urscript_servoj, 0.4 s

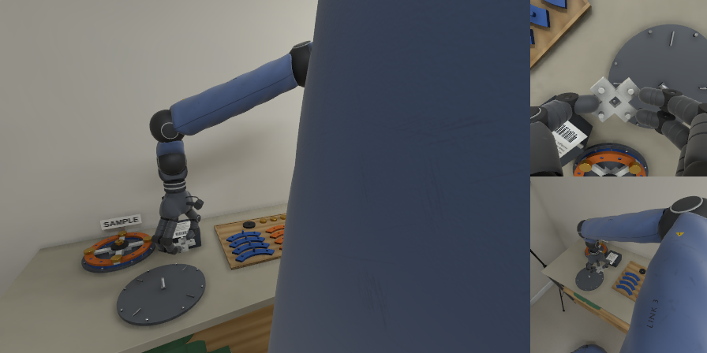R joints 100 7 -116 91 -66 9 47, 754 100 98, 0 -1 -100, -60 80 -1, 48, tips 0 -36 160, 15 34 161, -15 34 161. Torso joints 820. Base. Camera 64 229 491, 82 -51 -26, -53 -85 -1
servoj([1.7456, 0.1248, -2.0186, 1.5945, -1.1518, 0.1558, 0.8177])
rq_move(175)
set_thumb([0.000, -0.036, 0.160])
set_index([0.015, 0.034, 0.161])
set_middle([-0.015, 0.034, 0.161])
set_torso([0.820])
set_base([0.000, 0.000, 0.0000])

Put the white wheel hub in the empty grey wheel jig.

servoj([1.7162, 0.0336, -1.9885, 1.6174, -1.1518, 0.1292, 0.9259])
rq_move(201)
set_thumb([0.000, -0.028, 0.157])
set_index([0.015, 0.028, 0.159])
set_middle([-0.015, 0.028, 0.159])
set_torso([0.819])
set_base([0.000, 0.000, 0.0001])
